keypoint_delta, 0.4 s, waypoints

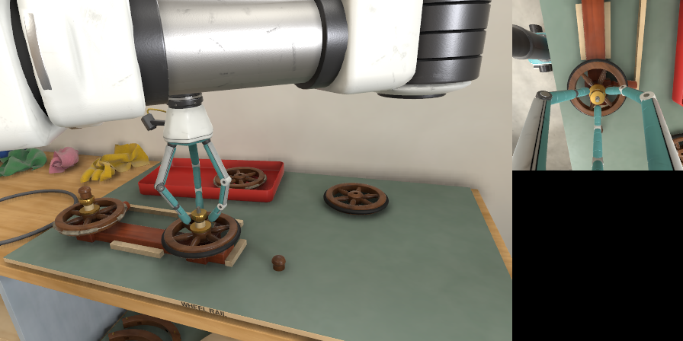R -123 312 563, 0 100 0, 80 0 60, 37, tips 0 -25 199, 21 12 199, -22 13 199. Base. Camera 415, -2 38 92, 100 6 0

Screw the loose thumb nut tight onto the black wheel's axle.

R500500500552500472448500526t500500500i500500500m500500500 B500500500
